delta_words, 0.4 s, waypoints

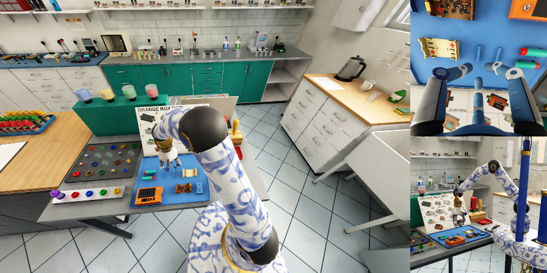R -179 644 389, -1 100 1, -95 -1 33, 26, tips 0 -21 146, 18 10 147, -18 10 147. Base. Camera 717, 0 73 68, 100 0 0

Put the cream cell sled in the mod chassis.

R right 52 down 15 ccw 23 close 1t500501500i500500499m500500500 B500500500
